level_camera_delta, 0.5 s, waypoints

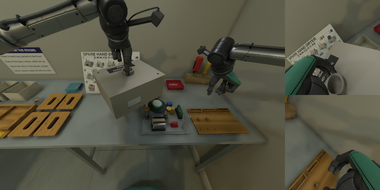R 346 288 351, 0 100 0, 98 0 19, 34, tips 15 22 124, 23 71 125, 7 72 126, -10 40 66, -21 39 60. L -61 179 366, -1 100 0, 12 0 -99, 43, tips 15 -17 124, 24 -75 125, 7 -75 125, -10 -42 56, -22 -42 51. Base. Camera 484, 0 66 75, 100 0 0

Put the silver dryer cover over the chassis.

R500500499500500500501t500500500i500500500m500500500r500500500l500500500 L681535478499570498485t504458485i497523494m499522492r500501501l500500500 B500500500
